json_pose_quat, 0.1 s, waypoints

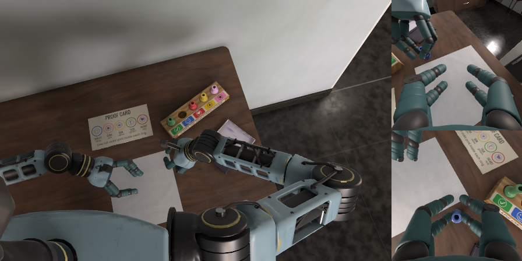R 341 -103 45, 14 53 -84, 97 -25 1, 8, tips 19 -12 131, 19 12 131, -19 13 129, -19 -14 129. L 261 10 80, -20 -74 -64, -97 26 0, 36, tips 18 26 131, 19 -26 131, -19 -26 131, -19 26 131. Base. Camera 62 -232 998, 36 5 -93, -3 -100 -7
{"right": {"position": [0.341, -0.103, 0.045], "rotation": [0.172, -0.756, -0.589, -0.228], "gripper": 0.008, "thumb": [0.019, -0.012, 0.131], "index": [0.019, 0.012, 0.131], "middle": [-0.019, 0.013, 0.129], "ring": [-0.019, -0.014, 0.129]}, "left": {"position": [0.261, 0.010, 0.080], "rotation": [0.335, 0.552, -0.719, 0.258], "gripper": 0.036, "thumb": [0.018, 0.026, 0.131], "index": [0.019, -0.026, 0.131], "middle": [-0.019, -0.026, 0.131], "ring": [-0.019, 0.026, 0.131]}, "base": [0.000, 0.000, 0.000]}

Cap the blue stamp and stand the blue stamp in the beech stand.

{"right": {"position": [0.341, -0.103, 0.036], "middle": [-0.019, -0.003, 0.121], "ring": [-0.019, 0.003, 0.121]}, "left": {"rotation": [0.332, 0.552, -0.721, 0.257], "index": [0.019, -0.027, 0.131], "ring": [-0.019, 0.025, 0.131]}, "base": [0.000, 0.001, 0.000]}
